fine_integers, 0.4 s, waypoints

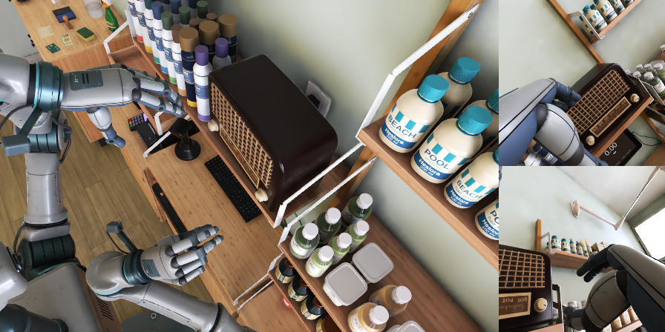R 381 -23 40, 100 -4 0, -3 -58 81, 51, tips 15 15 122, 23 80 123, 6 80 123, -9 31 78, -18 32 70. L 364 132 195, 40 -9 -91, -89 21 -41, 93, tips 15 10 122, 21 -104 119, 4 -105 123, -13 -106 119, -28 -102 98. Camera 290 -234 619, 34 43 -84, 84 -54 6
38144,-2256,3968,16530,8084,16212,5055,1514,1473,12181,2344,8034,12265,601,8022,12282,-854,3140,7821,-1823,3205,7038,36357,13248,19506,-17591,22307,-4670,9310,1496,1009,12194,2126,-10358,11899,385,-10462,12299,-1255,-10560,11938,-2831,-10155,9839

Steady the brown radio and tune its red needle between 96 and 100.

done
